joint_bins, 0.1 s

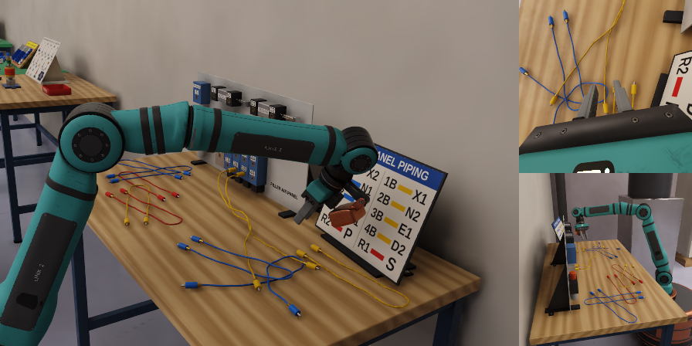R joints 10 17 81 23 103 47, 754 -40 118, -29 44 -85, 84 55 0, 29. Base. Camera 193 -1059 617, 38 87 -32, 92 -38 5

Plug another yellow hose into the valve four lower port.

131 129 131 132 122 135 66 128 128 128
